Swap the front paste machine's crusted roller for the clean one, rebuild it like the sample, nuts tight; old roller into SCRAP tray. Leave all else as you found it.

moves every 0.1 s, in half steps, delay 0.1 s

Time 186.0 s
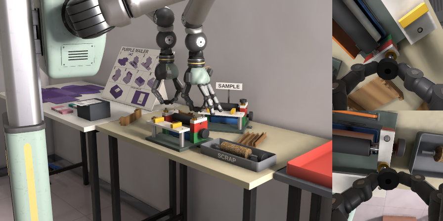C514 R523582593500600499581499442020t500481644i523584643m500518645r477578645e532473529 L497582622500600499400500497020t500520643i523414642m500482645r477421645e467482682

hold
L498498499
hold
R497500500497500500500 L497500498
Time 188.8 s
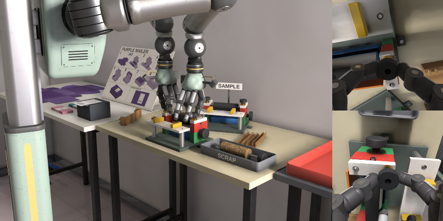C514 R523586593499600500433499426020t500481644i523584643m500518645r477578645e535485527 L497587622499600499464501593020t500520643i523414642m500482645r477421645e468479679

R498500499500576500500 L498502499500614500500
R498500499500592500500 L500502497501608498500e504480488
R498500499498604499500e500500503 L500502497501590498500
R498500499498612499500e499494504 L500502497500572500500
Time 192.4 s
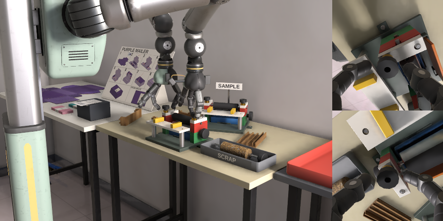C514 R523586593499600500464500593041t500470644i523600631m500528646r477601630e533480529 L497587622499600499597501525041t500530645i523401632m500471647r477398629e469472676

R498498499500386500500i500502499r500502498e492476511 L498498499500442500500
R498498499500384500500r500503497 L498500499500442500500
R498498499500382500500 L498498499500440500500e500508503
R497500500500386500500 L497498500500438500500
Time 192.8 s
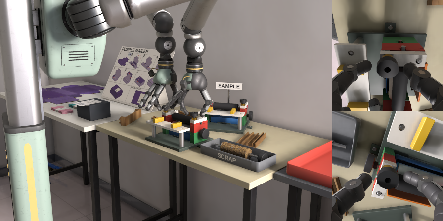C514 R523586593499600499405500532041t500470644i523603629m500528646r477600631e532474531 L497587622499600499575501567041t500530645i523397629m500471647r477398629e469475678

R498500499500390500500e490476513 L498498499500420500500
R498498499500400500500 L497500498500402500500
R497496500500416500500r500504497 L498498499500390500500
R497498500500434500500 L497498500502388501500e501518506
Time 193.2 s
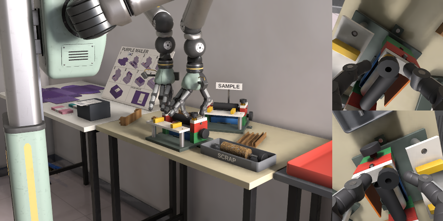C514 R523586593500600499412499452041t500470644i523603629m500528646r477600631e529469534 L497586622499600499523501597041t500530645i523397629m500471647r477398629e468478679

R498500499500440500500r500502498e503504500 L498498499502382501500
R500498497502444501500 L498500496500384500500
R500498497502444501500 L498500499500384500500
R498500499500440500500e498498506 L498498499500386500500e498518506
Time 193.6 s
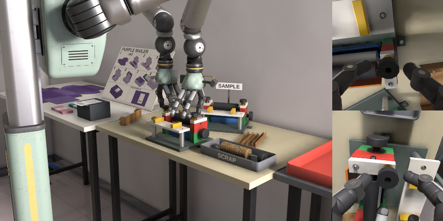C514 R523586593499600500444499417041t500470644i523603629m500528646r477603629e529468534 L497587622499600499440500580041t500530645i523397629m500471647r477398629e468483681

R497498500500422500500e502508501 L497498500500390500500
R497498500500406500500 L497498500500406500500
R498498499501392498500e498498506 L497500500500434500500
R498498499501384498500e500500503 L498498499500462500500
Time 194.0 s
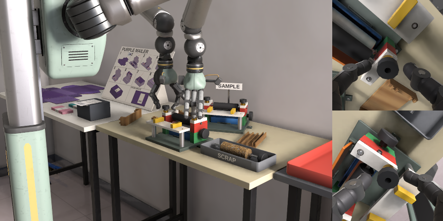C514 R523586593499600499498499400041t500470644i523603629m500528646r477603629e529467534 L497587622499600499401499513041t500530645i523397629m500471647r477398629e468486682

R497498500500384500500 L498498499500482500500
R498500499500394500500e502506501
R498498499500432500500
hold
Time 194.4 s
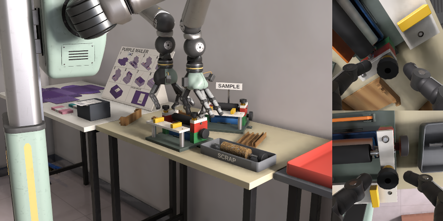C514 R523586593500600499574500433041t500470644i523603629m500528646r477603629e529467535 L497586622499600499400499495041t500530645i523397629m500471647r477398629e468487683

R498498499500496500500
hold
hold
Rm500499500 Lt500498500m500502500
R497500500500502500500t500504500m500496500 L498500499500502500500t500495500m500506500
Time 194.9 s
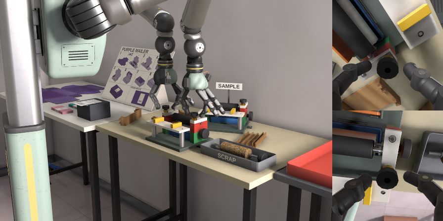C514 R523586593499600499581500441041t500470644i523603629m500528646r477603629e529467535 L497586622499600499400499495041t500530645i523397629m500471647r477398629e468487683

Rt500508500m500492500 Lt500492500m500509500
Rt500511501m500490501 Lt500489500m500511500
Rt500511500m500490500 Lt500496499m500506498
R498498499500508500500t500507498i500498502m500488496r500498502 Lt500486496i500504503m500521492r500502502
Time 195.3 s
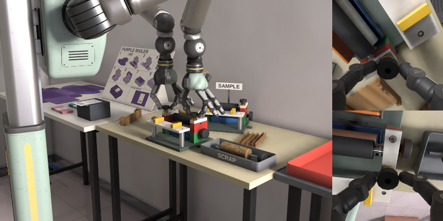C514 R522586593499600499581500441026t500477645i523603629m500521647r477603629e529467535 L497587622499600499400499496025t500523645i523397629m500479647r477398629e468487683

R498498499500548500500t500517493i500495504m500472487r500494505 Lt500476489i500506505m500536480r500505504
R498500499500592500500t500527485i500494505m500458474 Lt500469484i500506505m500545471r500508506
R498498499500612500500t500529484i500494505m500457472r500494505 L497498500500510500500i500506505r500507506
R498498499500614500500t500530484i500494505m500456472r500494505 L497496500500526500500t500469484i500506505m500544472r500506505
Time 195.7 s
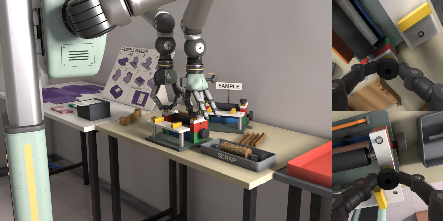C514 R523587593499600499545500411020t500480644i523598633m500518646r477598633e530470533 L497587622499600499400499497020t500520644i523403634m500482646r477404634e468487683

R498498499501612498500i500494505r500494505e510524487 L497496500501554498500i500507505r500507505
R497498498498606499500i500493505r500493505 L498496499501584498500i500507504
R497498498498586499500 L498496499500604500500i500505503e504478488
R498498499500570500500 L498498499500614500500i500506504r500504502
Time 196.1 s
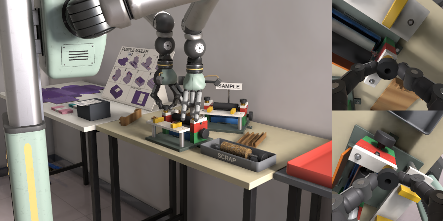C514 R523587593499600499467499405020t500481644i523591639m500518646r477591639e532476530 L497587622499600499410500544020t500520644i523411640m500482646r477411640e468486682

R498496499500560500500i500497502r500497502 L498496499500616500500i500507504r500505503
R498496499500558500500i500496502r500497502 L498496499500616500500e503478490
R497498500500558500500 L498498499500616500500i500502501r500505502
R496498499501562498500 L498498499500616500500i500502501r500503501
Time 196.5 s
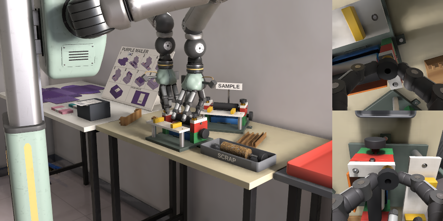C514 R523587593499600499429499430020t500481644i523586641m500518646r477587641e533479529 L497587622499600499476500597020t500520644i523418644m500482646r477416642e468481680

R498496499501576498500i500497502e502510497 L498496499500614500500e503480490
R498498499500590500500i500496502 L498496499500606500500r500504502
R497498500500604500500 L498498499500588500500
R497496500500614500500 L498498499500572500500e500484493
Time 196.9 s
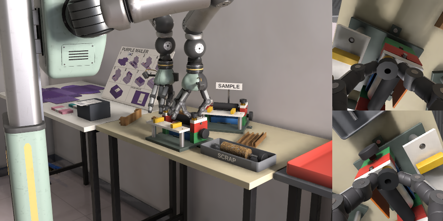C514 R523587593499600500401499484020t500481644i523583643m500518646r477586642e534482528 L497587622499600500554501584020t500520644i523419644m500482646r477420644e469477678

R497498500500616500500e500510503 L498496499498562499500
R497498500498616499500i500498501e499492504 L498496499498558499500
R497498500498618499500 L498498499501558498500
R498498499500616500500e500502500 L498498499501560498500
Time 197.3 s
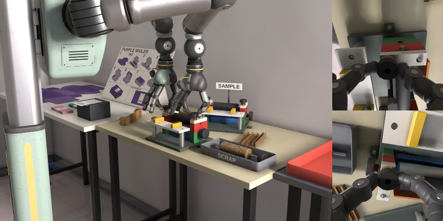C514 R522587593499600499424500565020t500481644i523580644m500518646r477586642e534484527 L497587622499600499586501550020t500520644i523419644m500482646r477422645e469474677

R498498499500616500500e500496500 L498496499500574500500
R498498499498610499500 L498496499500586500500
R498498499498594499500e502508501 L498498499500600500500
R498498499500570500500e498484503 L497498498500610500500
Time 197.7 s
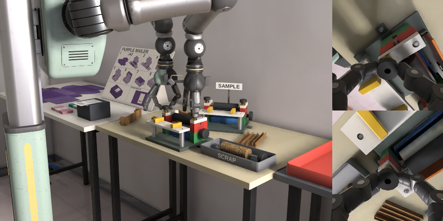C514 R522587593499600499499501600020t500481644i523579645m500518646r477586642e535486527 L497587622499600500600501493020t500520644i523419644m500482646r477422645e469471675

R498496499500544500500 L497498498498614499500
R498496499500528500500 L497498498498616499500e500476483
R498498499500530500500 L497498498500618500500
R498496499500534500500 L497498498500608500500
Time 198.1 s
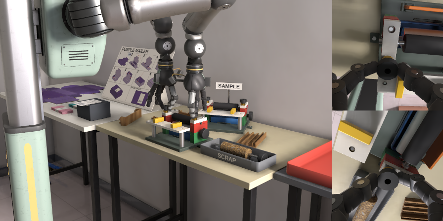C514 R522587593499600500531501595020t500481644i523579645m500518646r477586642e534484527 L497587622499600499560500420020t500520644i523419644m500482646r477422645e469466672

R498496499498524499500 L496498499500570500500
hold
L496498499500504500500
hold
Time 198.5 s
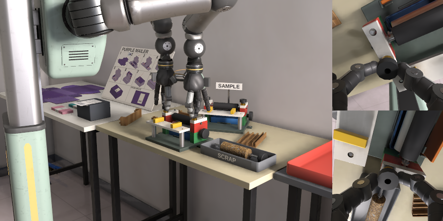C514 R522587593499600499544501590020t500481644i523579645m500518646r477586642e535485527 L497587622499600500522500402020t500520644i523419644m500482646r477422645e470463669

hold
Rt500523489m500465481 Lt500477489i500501500m500535481
Rt500508497m500487495 Lt500492497m500513495
Rt500499500m500500501 Lt500501500i500499500m500500501
R498498499m500501500 Li500499500m500499500
Rt500499500 L497498500t500501500
R498498499500498500500m500500499 L497498500500492500500m500500499
R498498499500482500500t500498500m500502500 L497498500500450500500t500502500m500498500
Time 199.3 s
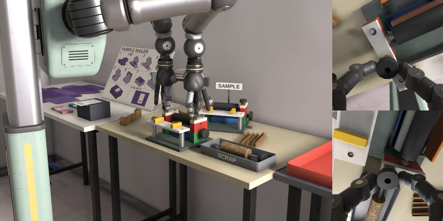C514 R522587593499600499544501590025t500478644i523579645m500521646r477586642e535485527 L497587622499600500521500402025t500522644i523419644m500479647r477422645e470463669

R498498499500468500500t500493500i500508496m500507500r500505496e498490503 L498498499500406500500t500507500i500493496m500493500r500492496e499518514
R497498500500468500500t500491500i500514492m500509500r500509494 L500498500500386500500t500509500i500488493m500493500r500486492
R497498500500472500500t500494500i500517489m500506500r500513491 L500498500501382498500t500507500i500488492r500481488
R497500500500462500500i500514490r500511492 L498500499501384498500t500503500i500490493r500485489e501522516
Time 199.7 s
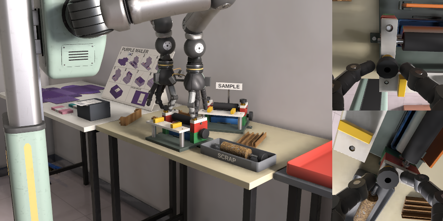C514 R523586593499600500527501596035t500474644i523586642m500526646r477590639e534483527 L497587622499600500572501430034t500527644i523413641m500475646r477416642e469467672

R498500499500444500500i500509493 L498500499500384500500i500495496r500488491
R498498499500420500500i500507494r500504497 L498498499500396500500i500493495
R498498499500398500500r500503497e494478508 L497498500500406500500e500518510
R497498500502388501500 L497498500500422500500i500496497r500498499
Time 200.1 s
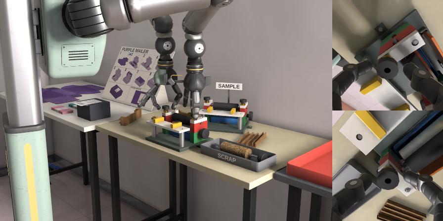C514 R523587593499600499484501599040t500471644i523600632m500528646r477600632e534482528 L497587622499600499600501508040t500530644i523406636m500472646r477399631e469472676

R497498500500382500500r500503497 L498498499500434500500i500495495
R498498499500382500500e492472511 L498498499500440500500i500495496
R498498499500382500500r500503497 L498498499500442500500
R498498499500386500500 L498498499500442500500r500498498
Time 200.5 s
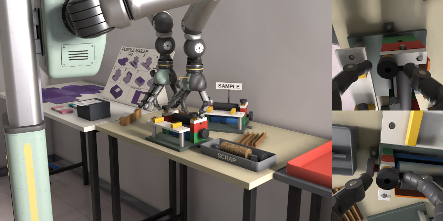C514 R522587593499600499414499551040t500471644i523602629m500528646r477599632e532476530 L497587622499600499582501558040t500530644i523401633m500472646r477398630e469475677

R498498499502384501500e490476513 L498500499500436500500i500497497r500498498e502510501
R498498499502390501500r500503498 L497500500502420501500
R498498499501400498500 L498498499502402501500
R497498500501416498500r500504496 L498498499500388500500i500496497e500522507
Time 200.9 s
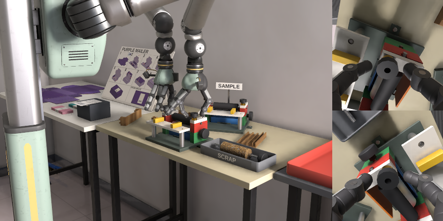C514 R523587593499600500405499470040t500471644i523602629m500528646r477599633e530470533 L497587622499600500543501590040t500530644i523400631m500472646r477399631e469477678

R497498500500432500500 L498498499500384500500i500497497
R498498499500440500500 L496498499500382500500
R498498499500442500500e504508498 L497500498500382500500e500520507
R497498500500442500500 L498500499500384500500
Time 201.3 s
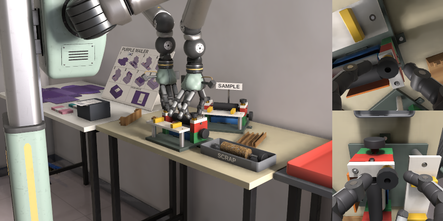C514 R522587593499600499435499424040t500471644i523602629m500528646r477602629e529467534 L497587622499600499460500592040t500530644i523398629m500472646r477399631e468482681

R498500499500438500500 L500498497500386500500
R498500499500422500500e500504500 L497498500502392501500e502518504
R498498499500406500500 L497498500502402501500
R498498499502394501500 L498498499500432500500
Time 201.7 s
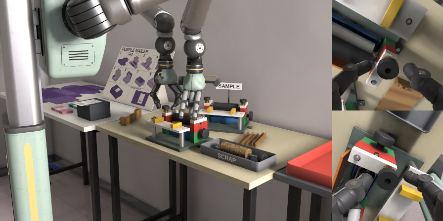C514 R522587593499600499480499402040t500471644i523602629m500528646r477603629e529468534 L497587622499600499405499530040t500530644i523397629m500472646r477399631e468486682

R498498499502388501500e499498502 L498498499500464500500e501492498
R498498499501384498500 L498500499501484498500e503478492
R498498499501392498500e504508498 L500498497
R498498499500432500500 L496498499500500500500
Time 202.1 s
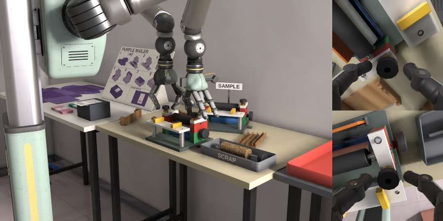C514 R522587593499600500559500419040t500471644i523602629m500528646r477603629e528466535 L497587622499600500400499496040t500530644i523397629m500472646r477399631e468485682

R498500499500476500500
Le500496500
L498498499
hold
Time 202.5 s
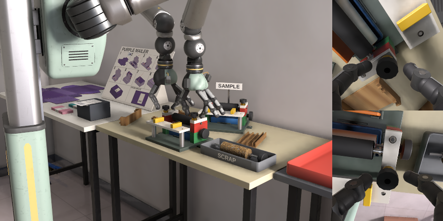C514 R523587593499600500581500441040t500471644i523602629m500528646r477603629e529467535 L497587622499600499400499495040t500530644i523397629m500472646r477399631e468484682

Rm500499500 Lm500501500r500498498
Rt500504500m500495500 Lt500496500m500504500
R498498499499502502500t500508500m500492500 L500498500t500492500m500508500
Rt500511500m500489500 Lt500489500m500511500
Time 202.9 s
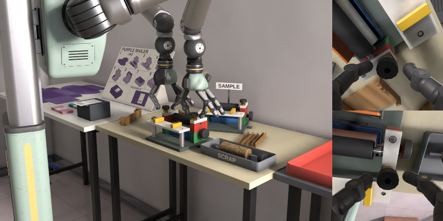C514 R522587593499600500581500441037t500472644i523602629m500526646r477603629e529467535 L497587622499600500400499496037t500529644i523397629m500474646r477400631e468484681

R498498499500500500500t500505501m500496500 Lt500489500m500510500
Rt500507498i500498502m500487496r500497502 Lt500493498i500502502m500511496r500499499
R498498499501508498500t500518492i500494505m500471486r500496504 Lt500483493i500505504m500528487r500501501
R498498499500548500500t500529485m500457474r500494505 Lt500472485i500506505m500542473r500504503
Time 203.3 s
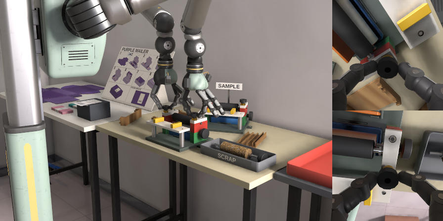C514 R522587593499600499580501440024t500478645i523602630m500520646r477601630e529467535 L497587622499600500400499496024t500522645i523398630m500480647r477400632e468484681

R498498499500592500500t500529485i500494505m500457473r500494505 L498498499500502500500t500470484i500506505m500543472r500506505
R498498499498614499500t500530484i500494505m500456472r500494505 L498498499500510500500t500469484i500506505m500544472r500507505
R498496499498616499500i500493505r500494505 L498498499500524500500i500506505r500507505
R498496499500612500500i500493505r500493505 L498496499500554500500t500470485i500507505r500506504
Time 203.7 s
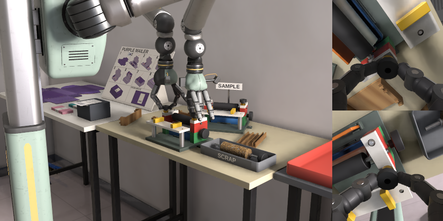C514 R523587593499600499525499403020t500480644i523595636m500518645r477595635e531472532 L497587622499600499400499501020t500520644i523405635m500482645r477407637e468484681

R498498499500604500500t500530485r500493505 L498498499500584500500i500507504r500506504e503480490
R498496499500586500500i500494503r500494504 L498498499500604500500i500507504r500506503
R497496500498566499500r500494503e503510500 L498496499500612500500i500507504
R497498500498560499500 L498498499500616500500i500507504r500504502
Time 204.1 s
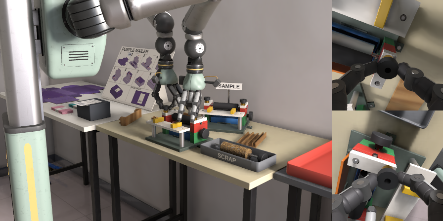C514 R523587593498600499455499411020t500480644i523587641m500518645r477588641e533478529 L497587622499600500421499562020t500520644i523413641m500482645r477414642e469480680

R498496499500558500500i500494503 L498498499498616499500i500506503r500505502e502480491
R498496499501558498500i500494503r500495502 L498498499500616500500r500506503
R498498499501560498500i500494503r500494503 L498498499500614500500i500503501
R498496499500576500500 L498498499500614500500i500503501r500503502e501478488
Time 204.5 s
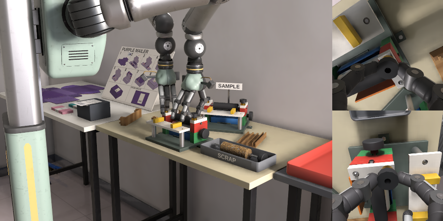C514 R522587593499600499421499439020t500480644i523581644m500518646r477582643e534480529 L497587622499600500498500600020t500520644i523420644m500482645r477420644e469476678

R498496499500592500500 L498498499500606500500
R498498499498604499500e503516500 L498498499500590500500
R497498500498612499500 L498498499500572500500
R497496500498616499500e500502503 L498498499498560499500
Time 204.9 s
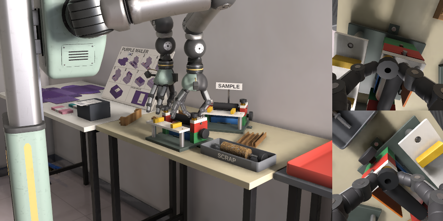C514 R522587593499600499400499506020t500480644i523578645m500518646r477578645e534484527 L497587622499600500565501576020t500520644i523422645m500482645r477422645e469472675

R498496499500616500500e499496502 L498498499500558500500
R498498499500616500500 L498498499501558498500
R498498499500616500500e499500502 L498498499500560500500e503488490
R498496499498614499500e498492506 L498498499500570500500
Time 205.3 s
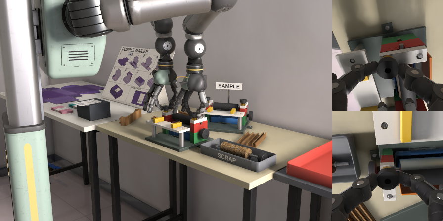C514 R522587593498600500441499580020t500480644i523578645m500518646r477578645e535485527 L497587622499600500592501540020t500520644i523422645m500482645r477422646e469470674

R498498499498612499500 L498498499498586499500
R498498499498592499500e500502503 L498498499498600499500e501480486
R498496499500570500500e496484509 L498498499500612500500
R498496499500544500500 L498498499500614500500e502488487
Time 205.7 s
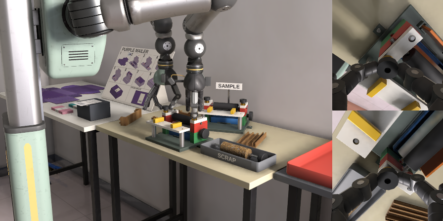C514 R522587593499600499512501599020t500480644i523578645m500518646r477578645e535485527 L497587622499600499596501473020t500520644i523422645m500482645r477422646e469466671

R498496499500530500500 L498498499500618500500e501502498
R498498499498530499500 L498498499498618499500
R498496499498534499500 L498498499498610499500e500508507
R498496499500522500500 L498498499500566500500
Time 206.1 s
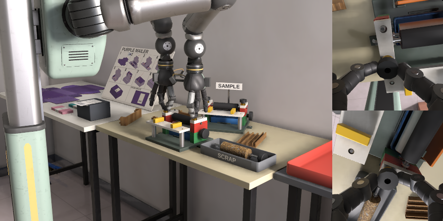C514 R522587593499600499538501593020t500480644i523578645m500518646r477578645e534484527 L497587622499600499541500409020t500520644i523422645m500482645r477422646e469464669

R498498499500508500500 L498498499500524500500
hold
hold
Rt500523490m500465482 Lt500477490m500535482r500500499
Rt500508498m500487496 Lt500492498m500513496r500500499
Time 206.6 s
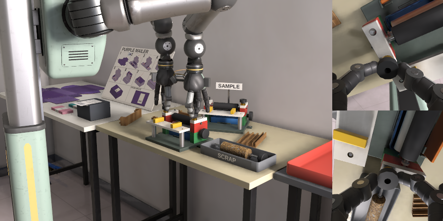C514 R522587593499600499544501590020t500480644i523578645m500518646r477578645e535485527 L497587622499600500521500402020t500520644i523422645m500482645r477422646e470465670

Rt500499500m500500501 Lt500501500m500500501r500499500
Rm500501500 Lm500500499r500499500
R498498499t500500499 Lm500500499
R498498499500498500500t500500499m500500499 L498500499500492500500t500500499m500500499
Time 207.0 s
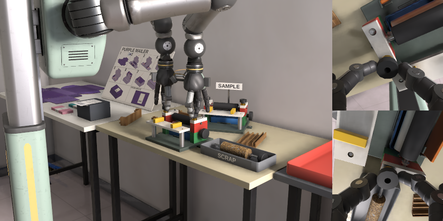C514 R522587593499600499544501590025t500478644i523578645m500520647r477578645e535485527 L497587622499600500522500402025t500522644i523422645m500479646r477421645e470464670

R498498499500482500500t500498499m500502499 L497498500500450500500t500503500m500499500
R498498499500466500500t500493500i500508496m500507500r500508496 L497498500501406498500t500507500i500492496m500494500r500492496
R497498500500468500500t500492501i500514492m500508500r500514492 L497500500500386500500t500508500i500486492m500492500r500486492
R497498500500474500500t500494501i500516490m500506500r500519488 L498500499500384500500t500506501i500486492m500494501r500483489
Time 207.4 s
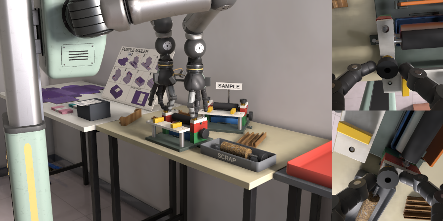C514 R523587593499600499529501596032t500475644i523582643m500524646r477581644e535484527 L497587622499600500564500423031t500525644i523419643m500476646r477418644e469467672

R497498500500462500500i500513491m500503500 L498498499500384500500i500487492r500484489e500522513
R498498499500444500500i500511492r500511492 L498498499500386500500i500490493r500488491
R497498498500420500500r500507494e496482505 L498498499502396501500i500491494
R497500498502396501500i500506496 L497498500502404501500i500493494r500497497
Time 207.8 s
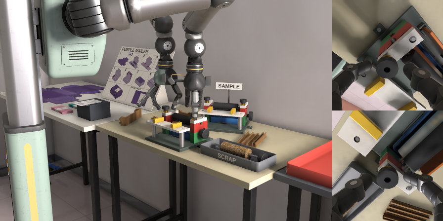C514 R523587593499600499495501600040t500471644i523598633m500528646r477599632e534483528 L497587622499600499600501498041t500530645i523404634m500471647r477399631e469472676

R498498499502386501500e493476510 L497498500500420500500
R500498500500384500500i500502498r500502499 L498498499500434500500r500498498
R499498502500386500500 L498500499500442500500e502508501
R497498500502384501500 L498500499501444498500r500497498
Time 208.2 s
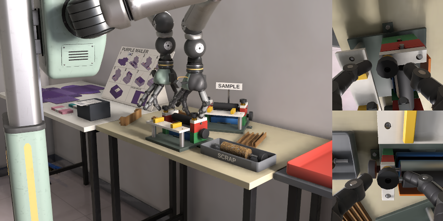C514 R522587593499600499421500561040t500471644i523602630m500528646r477603629e533478530 L497587622499600499585502553041t500530645i523398629m500471647r477401632e469476678

R498498499502384501500e490474513 L498498499501442498500i500499500r500496496
R498500499501386498500 L497498498500438500500r500497497
R498498499501390498500 L497498500500420500500
R498498499500402500500e490480513 L497500500500402500500e500518507
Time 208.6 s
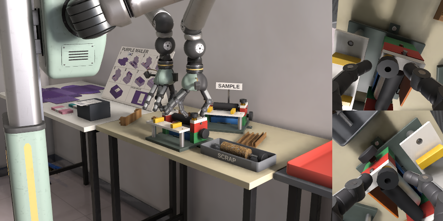C514 R522587593499600499402499479040t500471644i523602629m500528646r477603629e531472532 L497587622499600500551501586041t500530645i523397629m500471647r477398629e469478679

R497498500500418500500 L498498499500390500500
R498498499500432500500 L498498499500386500500
R498498499502440501500e500500500 L498498499500384500500e500520507
R498498499502442501500e504506495 L498498499500382500500
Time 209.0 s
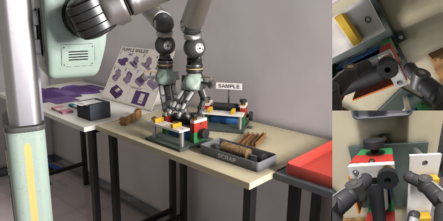C514 R522587593499600499431499427040t500471644i523602629m500528646r477603629e529468535 L497587622499600500471500596041t500530645i523397629m500471647r477397629e468483681

R498498499500444500500 L498500499500384500500e501500498
R498500499500438500500 L498500499500384500500e501496498
R498498499500422500500e503508500 L498498499500390500500
R497498500500406500500 L497498500500404500500
